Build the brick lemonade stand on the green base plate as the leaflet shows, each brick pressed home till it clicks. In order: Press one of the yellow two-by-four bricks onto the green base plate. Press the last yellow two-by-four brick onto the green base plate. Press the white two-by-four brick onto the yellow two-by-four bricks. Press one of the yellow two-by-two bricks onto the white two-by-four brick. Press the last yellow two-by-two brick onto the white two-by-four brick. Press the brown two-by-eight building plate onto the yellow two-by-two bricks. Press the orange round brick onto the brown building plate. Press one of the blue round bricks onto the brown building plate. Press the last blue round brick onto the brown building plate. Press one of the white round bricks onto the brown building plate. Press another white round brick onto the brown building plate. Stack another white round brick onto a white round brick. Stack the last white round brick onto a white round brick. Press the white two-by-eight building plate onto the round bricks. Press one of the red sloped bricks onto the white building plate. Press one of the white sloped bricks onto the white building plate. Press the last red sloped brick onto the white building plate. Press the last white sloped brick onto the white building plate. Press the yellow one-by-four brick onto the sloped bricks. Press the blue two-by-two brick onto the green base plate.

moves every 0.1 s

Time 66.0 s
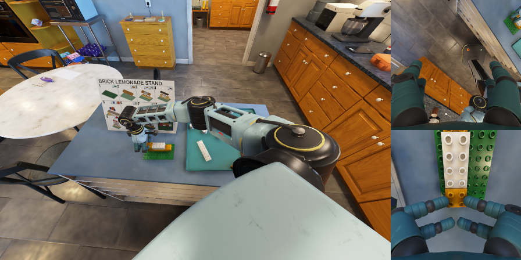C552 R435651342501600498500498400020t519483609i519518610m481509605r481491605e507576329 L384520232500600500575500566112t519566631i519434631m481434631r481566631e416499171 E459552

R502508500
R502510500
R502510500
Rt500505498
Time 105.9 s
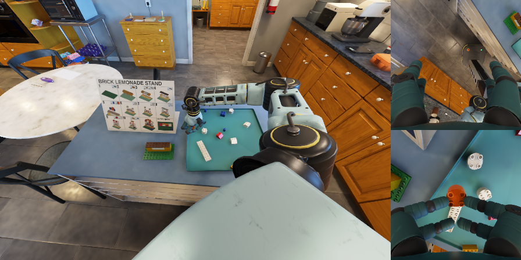C552 R496640359500600500574500567020t519483609i519519609m481510604r481490605e566565337 L383520232500600500575500566112t519566631i519434631m481434631r481566631e415499171 E459552

R430496468500462501500
R430498468500461500500
R433499469500461500500
R437501470500462501500
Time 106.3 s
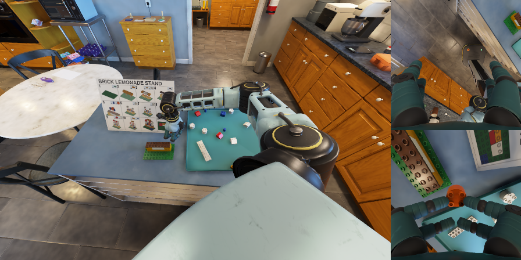C552 R473639349501600500538500592020t519483609i519519609m481510604r481490605e547571341 L384520232500600500575500566112t519566631i519434631m481434631r481566631e415499171 E459552

R447503474500466501500
R459506479500471501500
R473506487500479501500
R486504493
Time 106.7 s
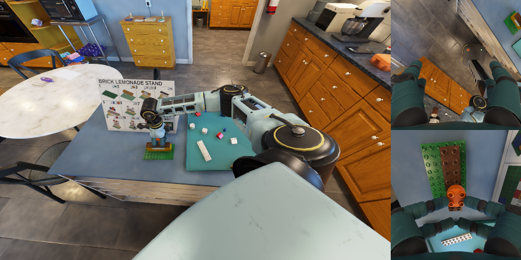C552 R457641342501600500504500600020t519483609i519519609m481510604r481490605e533573340 L384520232500600500575500566112t519566631i519434631m481434631r481566631e416499171 E459552

R495502497500495501500
hold
hold
hold
hold
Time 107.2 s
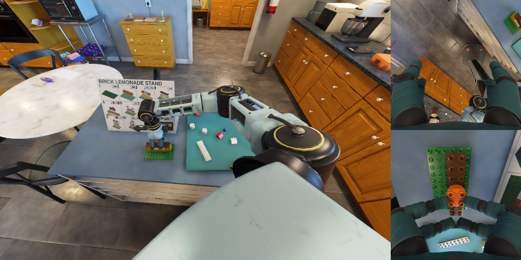C552 R456642342500600500500500600020t519483609i519519609m481510604r481490605e531573339 L384520232500600500575500566112t519566631i519434631m481434631r481566631e415499171 E459552

hold
R502499500
hold
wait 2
R502502500501499499500
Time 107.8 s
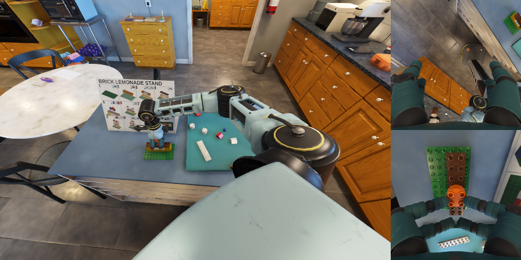C552 R456641342500600500500500600020t519483609i519519609m481510604r481490605e531573339 L384520232500600500575500566112t519566631i519434631m481434631r481566631e415499171 E459552

R502504500
R502505500502499499500
R501505500501500499500
R501504499
